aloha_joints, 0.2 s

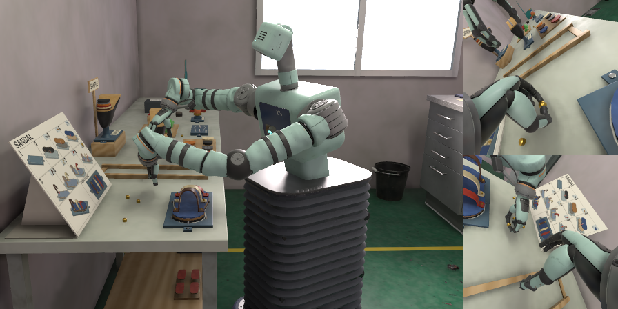R joints 52 78 -21 132 98 -95 74, 470 -233 152, 0 0 -100, 95 30 0, 71, tips 13 -3 104, 18 81 105, 3 81 106. L joints 78 6 -32 56 106 -104 -18, 539 -102 36, -10 2 -100, 18 98 0, 3, tips 14 -27 90, 15 -48 92, 5 -36 58. Torso joints 166. Base. Camera 1001 1307 548, -45 -85 -27, -88 47 1
[1.360, 0.102, -0.553, 0.969, 1.844, -1.819, -0.309, 0.04, 0.014, -0.027, 0.090, 0.015, -0.048, 0.092, 0.005, -0.036, 0.058, 0.910, 1.367, -0.372, 2.312, 1.708, -1.656, 1.293, 0.88, 0.013, -0.003, 0.104, 0.018, 0.081, 0.105, 0.003, 0.081, 0.106, 0.166, 0.000, 0.000, 0.000]

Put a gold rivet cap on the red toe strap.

[1.375, 0.110, -0.550, 0.982, 1.866, -1.839, -0.279, 0.00, 0.015, -0.029, 0.089, 0.015, -0.046, 0.091, 0.005, -0.036, 0.057, 0.910, 1.366, -0.372, 2.312, 1.708, -1.657, 1.293, 0.88, 0.013, -0.002, 0.104, 0.018, 0.081, 0.105, 0.003, 0.081, 0.106, 0.166, 0.000, 0.000, 0.000]
